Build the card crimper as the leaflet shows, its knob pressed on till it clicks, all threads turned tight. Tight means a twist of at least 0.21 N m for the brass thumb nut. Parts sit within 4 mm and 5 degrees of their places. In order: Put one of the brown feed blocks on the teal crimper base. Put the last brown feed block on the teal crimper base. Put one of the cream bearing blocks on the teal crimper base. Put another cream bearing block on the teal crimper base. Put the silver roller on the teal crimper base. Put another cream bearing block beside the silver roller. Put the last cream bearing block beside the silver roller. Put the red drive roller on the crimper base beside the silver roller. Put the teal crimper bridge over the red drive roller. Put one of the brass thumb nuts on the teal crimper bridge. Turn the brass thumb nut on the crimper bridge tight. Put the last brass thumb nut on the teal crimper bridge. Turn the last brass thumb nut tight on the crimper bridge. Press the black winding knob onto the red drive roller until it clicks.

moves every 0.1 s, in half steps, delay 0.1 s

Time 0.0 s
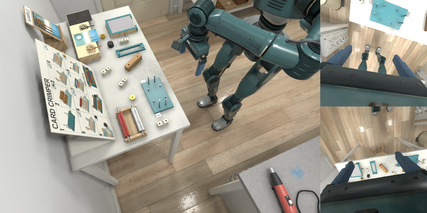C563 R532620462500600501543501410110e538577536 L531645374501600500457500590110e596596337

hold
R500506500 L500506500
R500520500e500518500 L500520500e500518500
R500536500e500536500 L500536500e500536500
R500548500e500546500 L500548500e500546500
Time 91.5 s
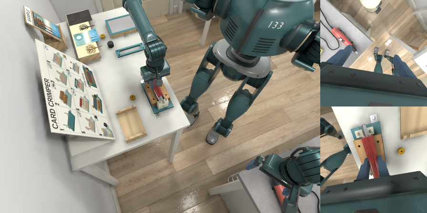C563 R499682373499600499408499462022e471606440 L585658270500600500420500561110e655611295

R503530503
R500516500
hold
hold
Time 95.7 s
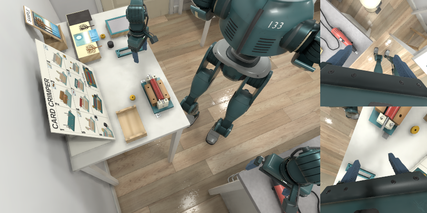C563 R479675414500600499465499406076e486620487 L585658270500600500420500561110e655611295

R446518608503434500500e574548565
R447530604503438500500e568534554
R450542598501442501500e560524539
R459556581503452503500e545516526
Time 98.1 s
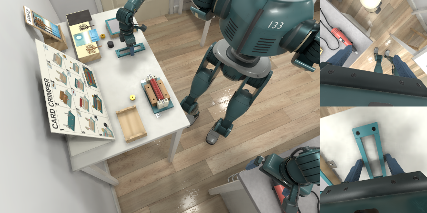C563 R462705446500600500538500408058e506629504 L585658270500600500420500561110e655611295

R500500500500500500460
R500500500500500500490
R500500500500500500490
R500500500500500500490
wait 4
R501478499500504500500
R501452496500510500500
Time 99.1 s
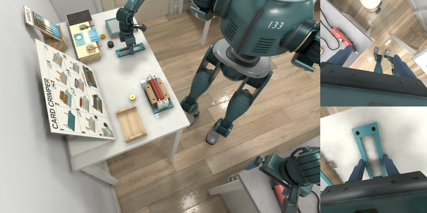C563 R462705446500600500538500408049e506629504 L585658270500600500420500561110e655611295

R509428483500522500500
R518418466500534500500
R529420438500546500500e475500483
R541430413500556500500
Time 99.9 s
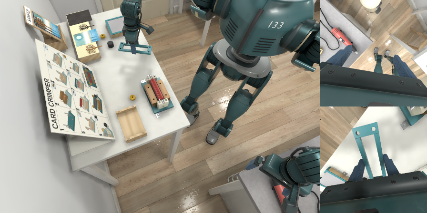C563 R474680423499600501480500402049e494625496 L585658270500600500420500561110e655611295

R557490387499572499500
R557494387497570500500
R557498387497566500500e444450373
R556500388499562499500e457452363
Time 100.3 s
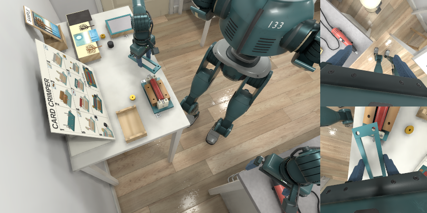C563 R487677400500600501434500425049e478615474 L585658270500600500420500561110e655611295

R549500400499552499500e473464379
R543504417497538500500e486478396
R529512441497526500500
R516520462499518499500
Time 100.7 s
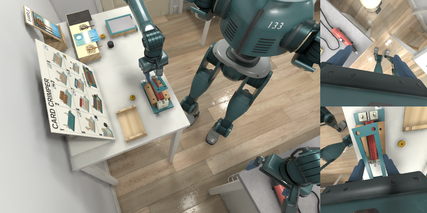C563 R498677379500600501411500455049e472607448 L585658270500600500420500561110e655611295

R506520483
R502512493
hold
hold
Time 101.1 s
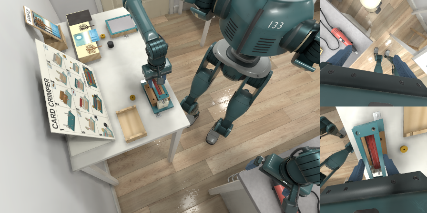C563 R500681374500600500408500462049e471607441 L585658270500600500420500561110e655611295

R499500501
hold
hold
R501504499
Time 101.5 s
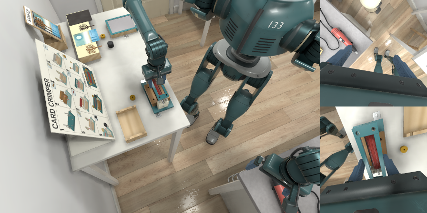C563 R500681374500600500408500462049e471607442 L585658270500600500420500561110e655611295

R501508499
R500510500
R500510500
R500510500
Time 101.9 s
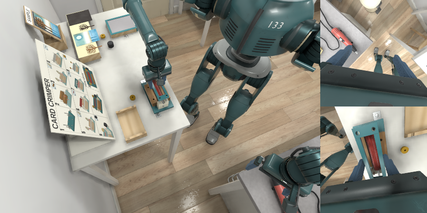C563 R500683374500600500408500462049e471608441 L585658270500600500420500561110e655611295

R500510500
R500508500
R500508500
R500510500
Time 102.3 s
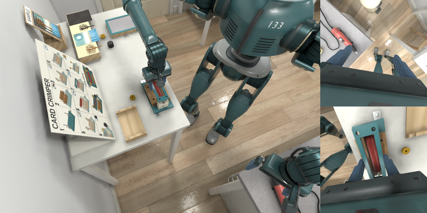C563 R500685374500600500408501462049e471609441 L585658270500600500420500561110e655611295

R500510500
R500508500
R500508500
R500510500
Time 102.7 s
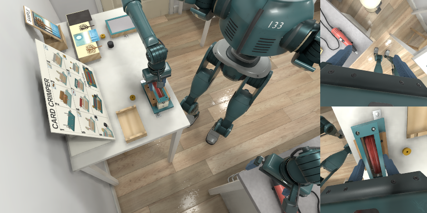C563 R500687374500600500408500462049e471610440 L585658270500600500420500561110e655611295

R500510500
R500510500
R500508500
R500508500
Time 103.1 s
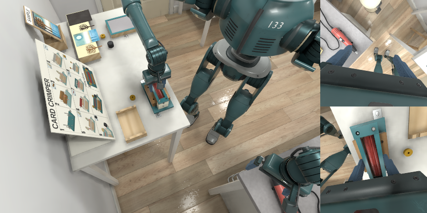C563 R500689374501600500408501462049e471611440 L585658270500600500420500561110e655611295

R500508500
R500506500
hold
hold
R500500500
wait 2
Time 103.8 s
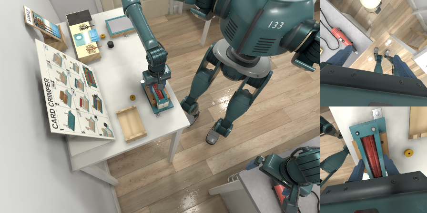C563 R500690374500600500408500462049e471611439 L585658270500600500420500561110e655611295

hold
R500500500500500500511
hold
hold
hold
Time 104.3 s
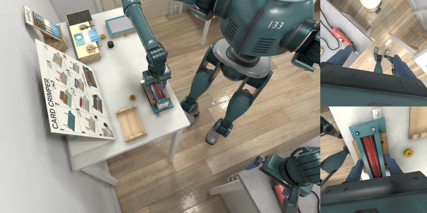C563 R500690374500600500408500462060e471611439 L585658270500600500420500561110e655611295

R500492500
R500474500
R496452499
R483434497
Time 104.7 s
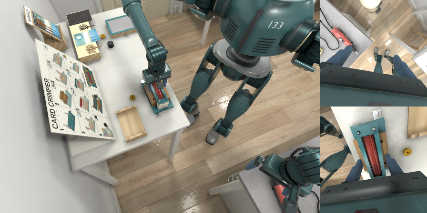C563 R500687374500600500408500462060e471610440 L585658270500600500420500561110e655611295

R459436495500498500493
R424462490500496500500
R398496487500496500500
R394528485500496500500
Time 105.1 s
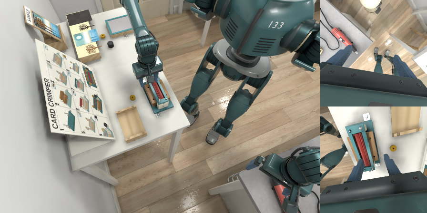C563 R488676372500600500408500460053e471607444 L585658270500600500420500561110e655611295

R411552488501496501500e497514489
R438566493500496503500
R465566495500496503500
R484556498
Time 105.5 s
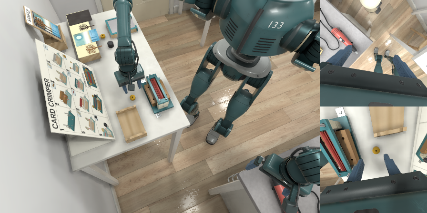C563 R472687370500600500409500458053e471610443 L585658270500600500420500561110e655611295

R494538500
R500518500
hold
hold
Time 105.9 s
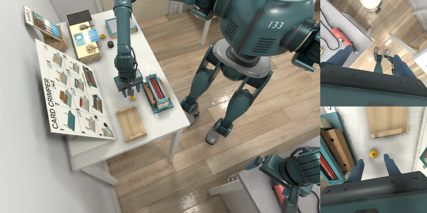C563 R471694370500600500410500457053e471614441 L585658270500600500420500561110e655611295

R500500500
R500506500
R500520500
R500532500500498500500
R499542499
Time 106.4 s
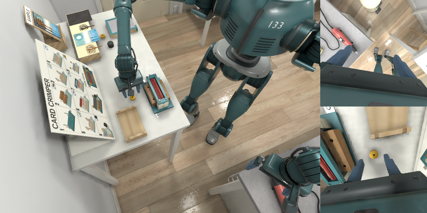C563 R471695370500600500410500457053e471614440 L585658270500600500420500561110e655611295

R499542499
R499534501
R499520501
R500510500
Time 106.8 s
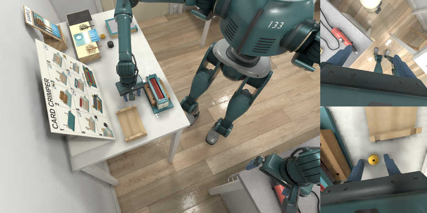C563 R470704369500600500410500456053e471618438 L585658270500600500420500561110e655611295

hold
hold
R500500500500500500460
R500500500500500500460
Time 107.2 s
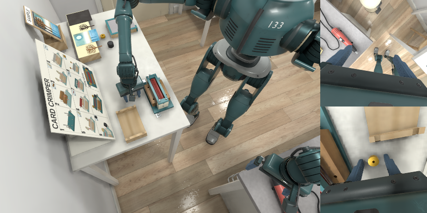C563 R470705369500600500410500456053e471618438 L585658270500600500420500561110e655611295

R500500500500500500460
R500500500500500500460
R500500500500500500467
hold
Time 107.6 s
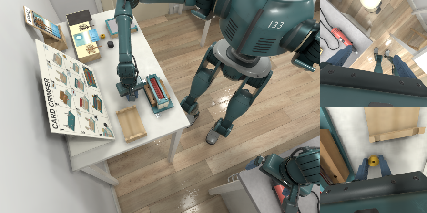C563 R470705369500600500410500456027e471618438 L585658270500600500420500561110e655611295

hold
hold
R500478500500492500500
R503454500500480500500
R507436496500458500500e501468510
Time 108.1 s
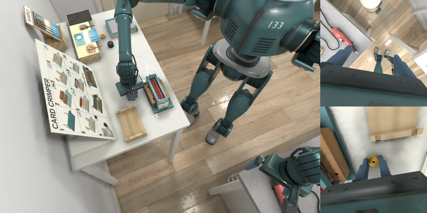C563 R470702369500600500412500452026e471618439 L585658270500600500420500561110e655611295

R513432493500438500500
R523432489500424500500
R533438488501416499500
R541446482500414500500
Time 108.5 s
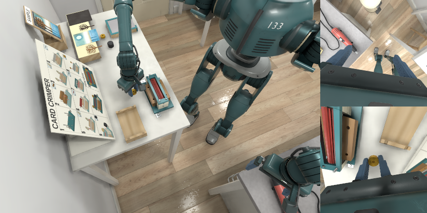C563 R474688368500600499443499418026e471612441 L585658270500600500420500561110e655611295

R547458480500414500500
R553468477500412500500e503478472
R557476476501414499500e503480466
R561480474500414500500
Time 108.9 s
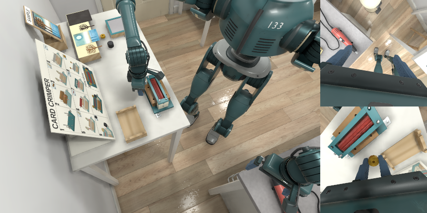C563 R484679364500600500504500400026e471608437 L585658270500600500420500561110e655611295

R564488474500416500500
R564494474500422500500
R560498476500434500500
R543510481500450500500
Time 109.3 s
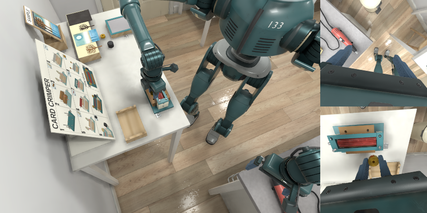C563 R498677359500600500559500419026e472607429 L585658270500600500420500561110e655611295

R526520489500466500500
R513520496500482500500
R504512499
hold
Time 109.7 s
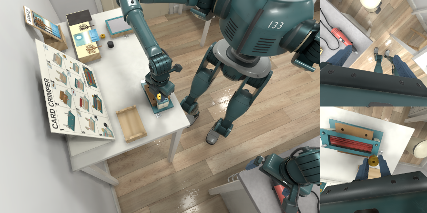C563 R503681357500600500575500434026e473608424 L585658270500600500420500561110e655611295

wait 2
R500502500
R500506500
R499510499
R499510499
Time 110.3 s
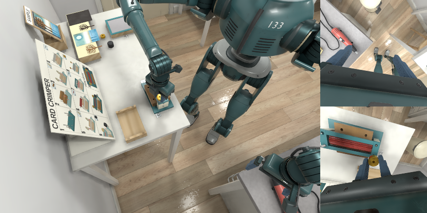C563 R503681356500600500575500434026e473609424 L585658270500600500420500561110e655611295

R500510500
R500508500
R500508500
R500510500
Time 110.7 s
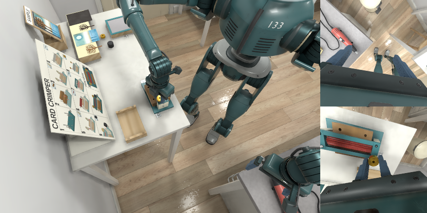C563 R503684356500600500575500434026e473610423 L585658270500600500420500561110e655611295

R500510500
R500510500
R500508500
R500508500
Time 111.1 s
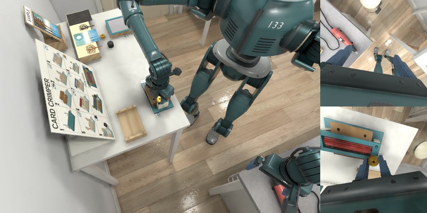C563 R503686356500600500575500434026e473611423 L585658270500600500420500561110e655611295

R500506500
R500504500
hold
hold
R500500500
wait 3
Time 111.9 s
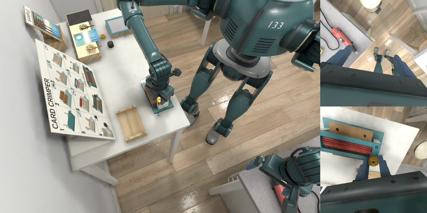C563 R503686356500600500575500434025e473611423 L585658270500600500420500561110e655611295

R500502500500548500500
R500504500500596500500
R500504500500618500500
R500504500500622500500e501496496
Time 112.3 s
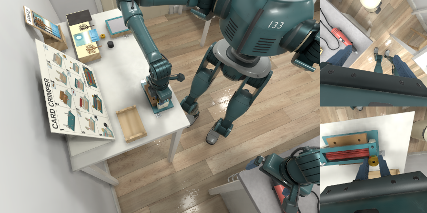C563 R503686356500600500539500408025e473612423 L585658270500600500420500561110e655611295

R500504500500620500500
R501504499500620500500
R501504499500620500500
R501504499500622500500e501498496
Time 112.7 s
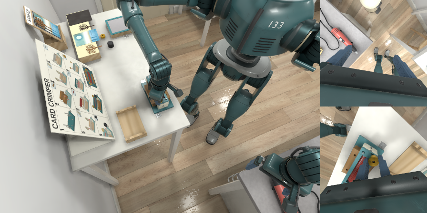C563 R503687356500600500454500411025e473611422 L585658270500600500420500561110e655611295

R500504497500622500500
R500504497500620500500
R500504497500620500500
R500504497500620500500e501496496
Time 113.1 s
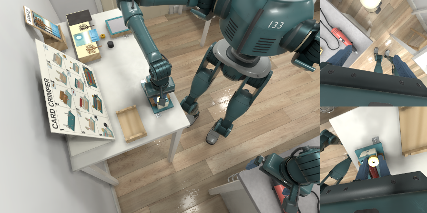C563 R503687356500600501402500478025e473611422 L585658271500600500420500561110e655611295

R499504499500622500500
R499504499500622500500
R499504499500620500500
R499502499500620500500e501498496
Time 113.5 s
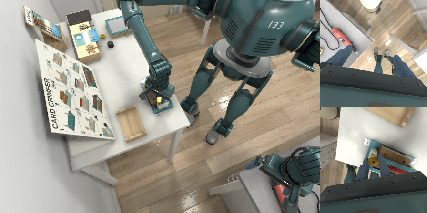C563 R503687356500600501421500562025e473611422 L585658270500600500420500561110e655611295

R499502499500620500500
R499502499500622500500
R499502499500622500500e501494499
R497502500500620500500
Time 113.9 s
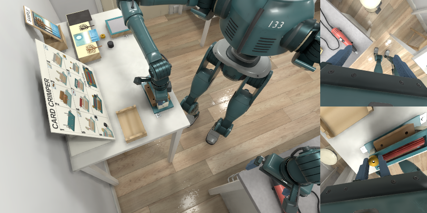C563 R503687356501600500497500600025e473611422 L585658270500600500420500561110e655611295

R497502500500620500500
R497502500500612500500
R497502500500572500500
R497502500500528500500
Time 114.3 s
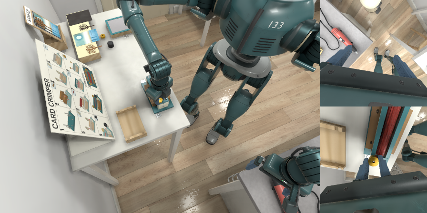C563 R503687356501600500571500571025e473610422 L585658270500600500420500561110e655611295

hold
hold
R497502500500450500510e501494499
R497502500500400500500
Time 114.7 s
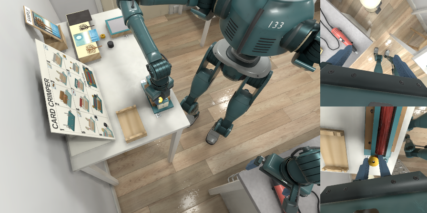C563 R503687356501600500572500569025e473610422 L585658270500600500420500561110e655611295

R497502500500378500500
R500500500500378500500
R500500500500378500500
R500500500500376500500e501496496
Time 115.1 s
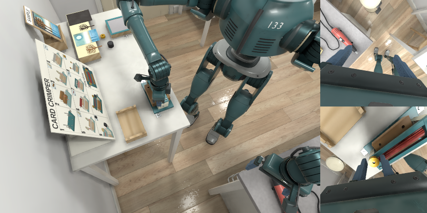C563 R503687356501600501494499600035e473610422 L585658270500600500420500561110e655611295

R500500500500378500500
R503500500499378501500
R501502501500378500500
R500500500500378500500
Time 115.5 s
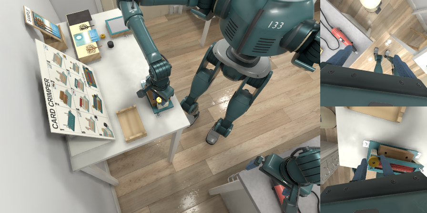C563 R503687356500600501418500557035e473610422 L585658270500600500420500561110e655611295

R499500499500378500500e500498500
R500500500500378500500
R500500500500378500500
R500500500500378500500
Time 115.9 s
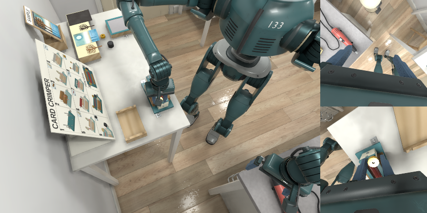C563 R503687356500600501404500472035e473611422 L585658270500600500420500561110e655611295

R500500500500378500500e500500500
R500500500501380499500
R500500500501378499500
R500500500500378500500e500500500
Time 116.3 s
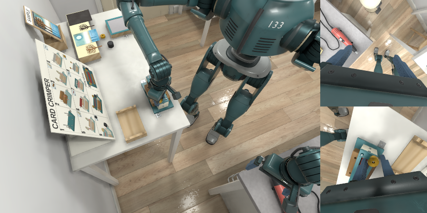C563 R503687356500600501461501408035e473611422 L585658270500600500420500561110e655611295

R500500500500376500500
R500500500500378500500
R500502500501378499500
R500500500501378499500e500498500
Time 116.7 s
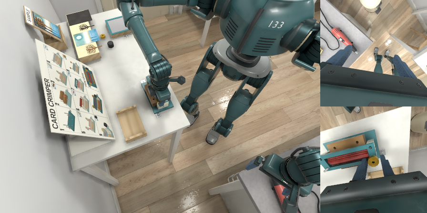C563 R503687356500600500548500412035e473612422 L585658270500600500420500561110e655611295

R500500500500378500500
R500498500500376500500
R500500500500376500500e500500500
R500500500500386500500
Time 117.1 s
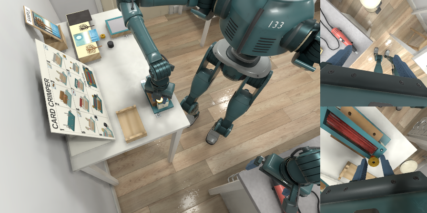C563 R503687356500600501598500483035e473612422 L585658270500600500420500561110e655611295

R500500500500428500500
hold
R500500500500496500500
hold
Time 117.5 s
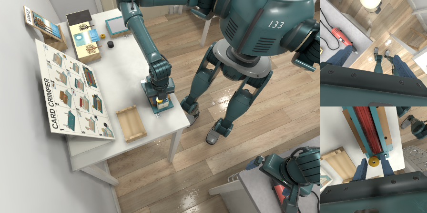C563 R503687356500600500597500525035e473612423 L585658270500600500420500561110e655611295

R500500500500508500485
R500500500500550500500
R500500500500596500500e501494499
R500500500500618500500
